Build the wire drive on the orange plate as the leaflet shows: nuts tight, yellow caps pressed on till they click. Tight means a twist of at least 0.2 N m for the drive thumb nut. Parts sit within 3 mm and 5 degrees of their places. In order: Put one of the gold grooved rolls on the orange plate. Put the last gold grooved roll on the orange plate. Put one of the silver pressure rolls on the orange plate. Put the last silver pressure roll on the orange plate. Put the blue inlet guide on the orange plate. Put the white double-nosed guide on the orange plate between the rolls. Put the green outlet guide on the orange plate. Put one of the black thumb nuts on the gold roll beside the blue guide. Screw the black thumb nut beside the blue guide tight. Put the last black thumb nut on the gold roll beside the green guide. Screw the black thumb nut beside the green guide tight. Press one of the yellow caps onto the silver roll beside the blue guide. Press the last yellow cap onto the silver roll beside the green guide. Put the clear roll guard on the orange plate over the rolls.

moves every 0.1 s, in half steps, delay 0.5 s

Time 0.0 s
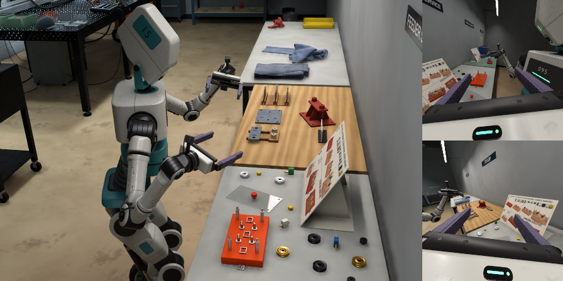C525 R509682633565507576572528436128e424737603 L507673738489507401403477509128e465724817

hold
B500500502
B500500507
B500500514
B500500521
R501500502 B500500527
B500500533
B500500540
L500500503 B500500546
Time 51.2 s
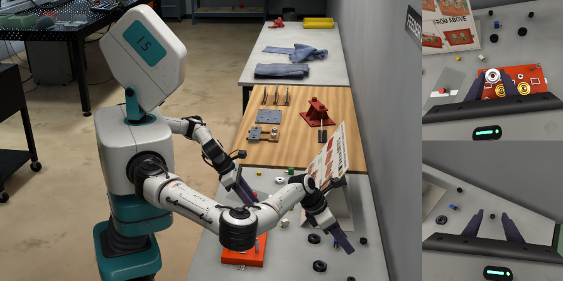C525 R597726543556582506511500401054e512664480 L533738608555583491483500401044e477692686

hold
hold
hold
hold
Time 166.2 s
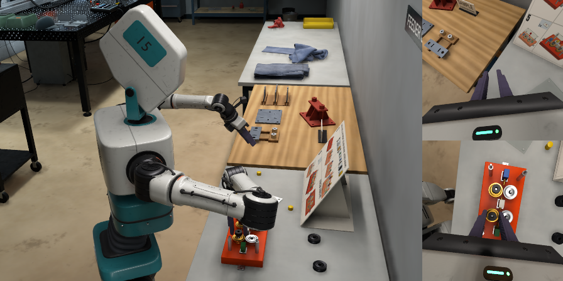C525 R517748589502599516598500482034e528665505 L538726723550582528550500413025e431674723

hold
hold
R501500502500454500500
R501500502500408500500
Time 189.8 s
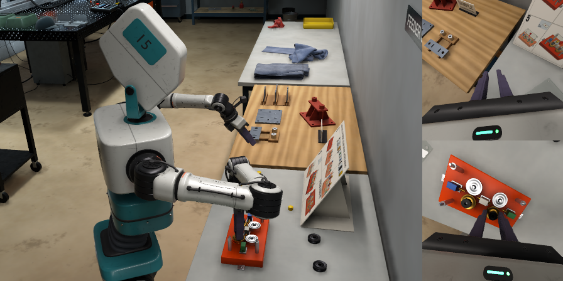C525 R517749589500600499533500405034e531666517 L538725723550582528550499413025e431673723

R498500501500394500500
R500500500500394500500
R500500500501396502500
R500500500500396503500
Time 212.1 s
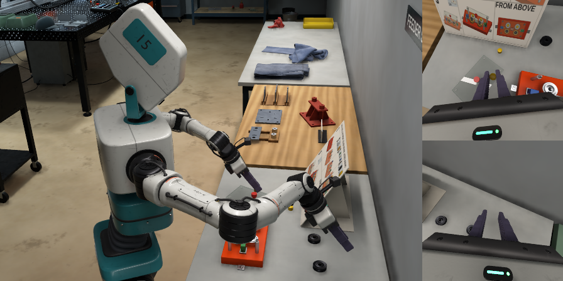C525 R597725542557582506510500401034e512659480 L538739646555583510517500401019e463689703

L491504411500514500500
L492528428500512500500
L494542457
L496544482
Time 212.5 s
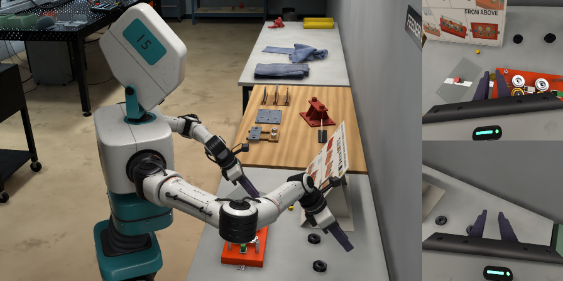C525 R597725542557582506510500401034e512659480 L535735622556583504507500400019e475691690

L498534497e494508502
L500520500
L501508502
hold
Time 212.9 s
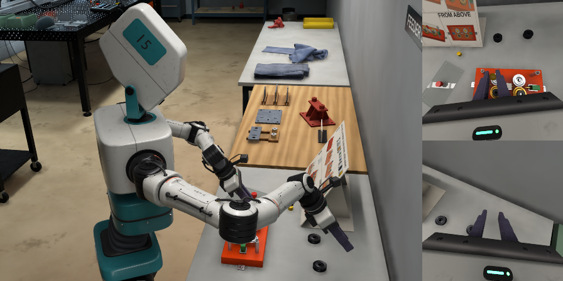C525 R597725542557582506510500401034e512659480 L534739606555583500499501400019e480694679

hold
hold
hold
L500502500
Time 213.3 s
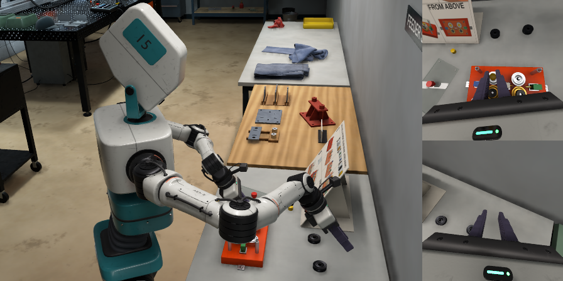C525 R597725542557582506510500401034e512659480 L533745606555583500499500400019e479696679

L500504500
L500506500
L501508502
L501508502
L500508500
L500510500
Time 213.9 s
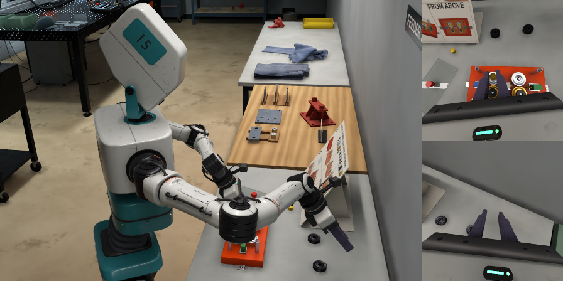C525 R597725542557582506510500401034e512659480 L534745606555583500499500400019e479696679

L500510500
L500512500
L500514500
L500508500
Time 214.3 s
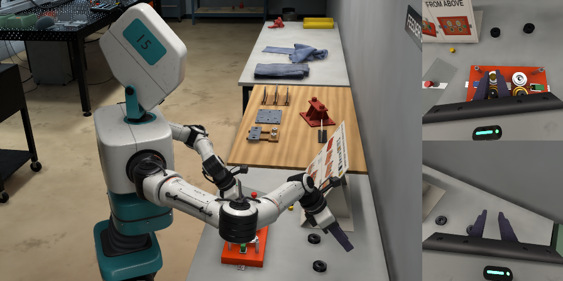C525 R597725542557582506510500401034e512659480 L534747606555583500499500400019e478697679

hold
hold
hold
L500510500
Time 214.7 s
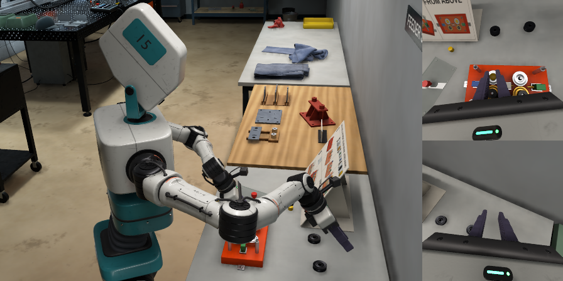C525 R597725542557582506510500401034e512659480 L534748606556583499499500400019e478698679

L501514502
L500518503
L501520502
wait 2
L501516502
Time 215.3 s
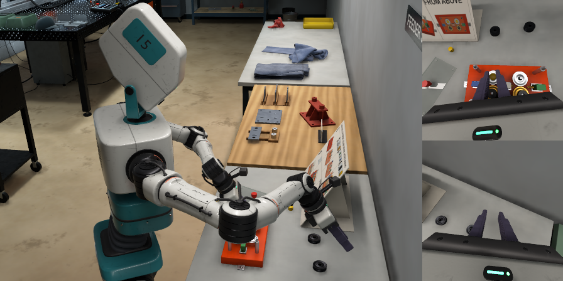C525 R596725542557582506510500401034e512659480 L534749606556583499499500400019e478698679

R503502500 L501512502
L501510502
L501508502
hold
hold
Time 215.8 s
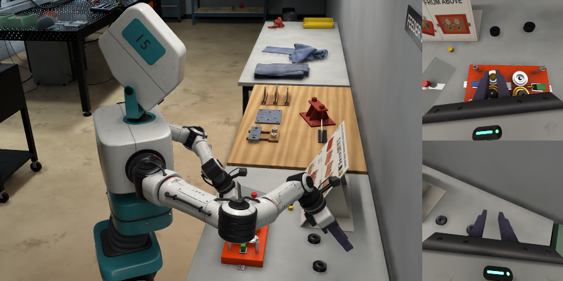C525 R596725542557582506510500401034e512659480 L534749606556583499499500400019e478698679

L500500500500500500500
hold
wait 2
L500500500500500500519
hold
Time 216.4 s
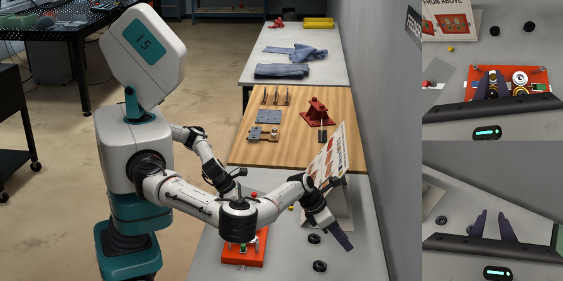C525 R597726542557582506510500401034e512659480 L534749606556583499499500400019e478698679

hold
hold
hold
hold
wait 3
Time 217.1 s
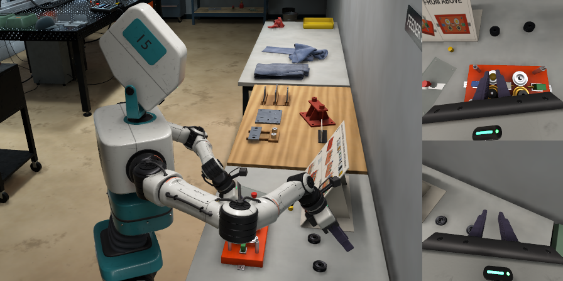C525 R597725542557582506510500401034e512659480 L534749606556583499499500400038e478698679

hold
L500496500501500502500
L500492500
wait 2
L500500500
hold
L500492500
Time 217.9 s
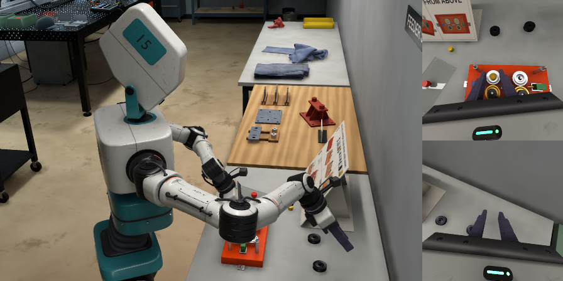C525 R597725542557582506510500401034e512659480 L534748606556583500499501400038e478697679

L498480501
L504464512499500498500
L519450531
L539460550
L556488565
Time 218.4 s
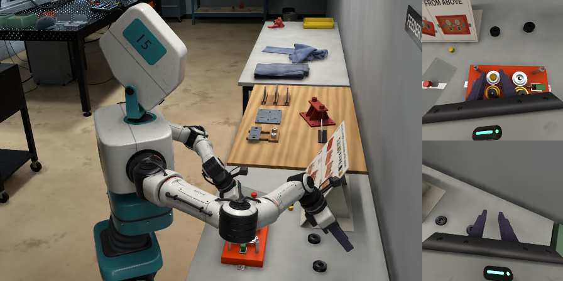C525 R597725542557582506510500401034e512659480 L534746606556583500499501400038e478697679

L566508575
L569516578
L568518577
L568518577500500500500
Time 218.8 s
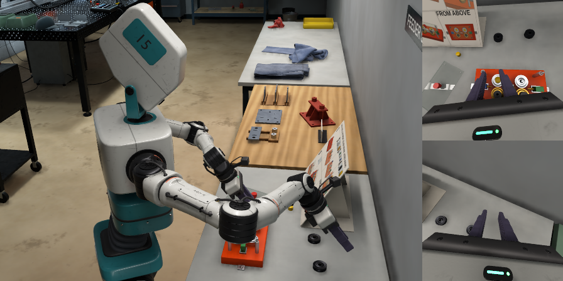C525 R597725542557582506510500401034e512659480 L538738612556583499498500400038e478692684

L565516573
L561516572
L551520559
L535526541
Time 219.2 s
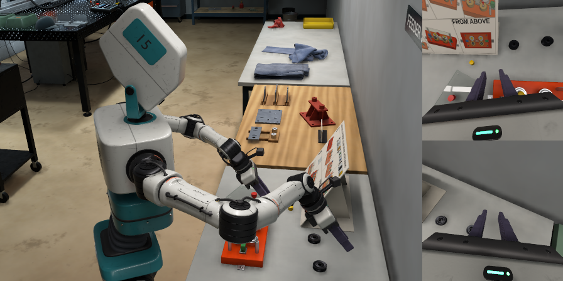C525 R597725542557582506510500401034e512659480 L553741629556583499499500400038e474690692

L519528521
L509522508
L501514502
hold
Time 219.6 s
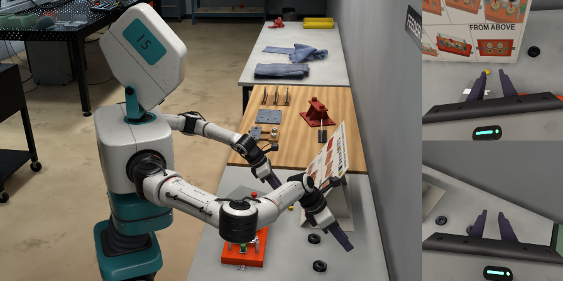C525 R597725542557582506510500401034e512659480 L566745645555583499499500400038e472688695

hold
hold
hold
hold
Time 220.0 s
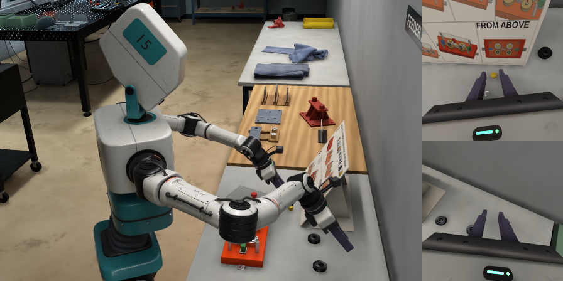C525 R597725542557582506510500401034e512659480 L569750648556583499498500400038e472690694

hold
L500502500
L500504500
L500504500
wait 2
L507518499
L514534499
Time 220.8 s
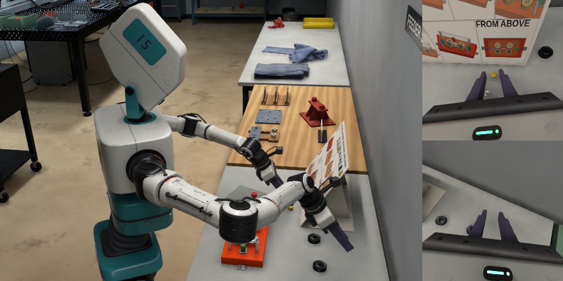C525 R597725542557582506510500401034e512659480 L569751648556583499499500400038e472690694

L514540499
L512538499
L507528499
L504514499
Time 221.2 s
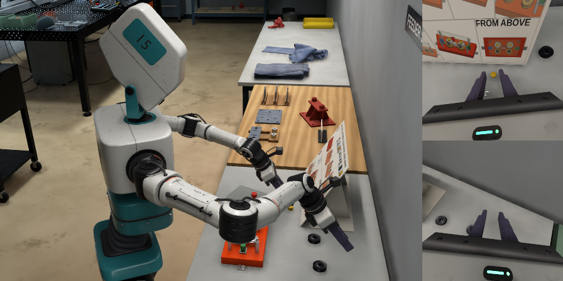C525 R597725542557582506510500401034e512659480 L570752648556583499499500400038e472691693

hold
hold
hold
hold
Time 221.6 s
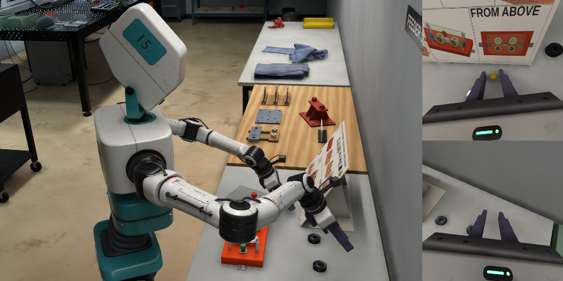C525 R597725542557582506510500401034e512659480 L572761648556583499499500400038e473694690

L500500500
hold
hold
L500500500500500500462
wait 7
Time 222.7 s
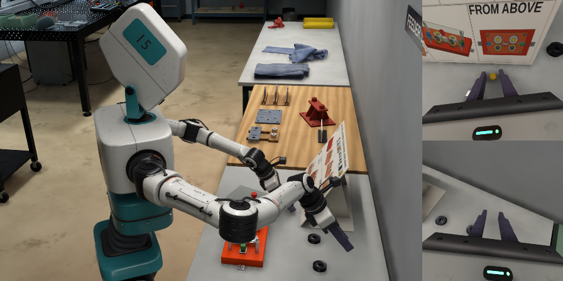C525 R597725542557582506510500401034e512659480 L572761648556583499499500400038e473694690

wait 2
L496478495e502486509
L490458487500502500500e503478513
L477456464498510501500
L460462440498514501500
L450466427500518500500
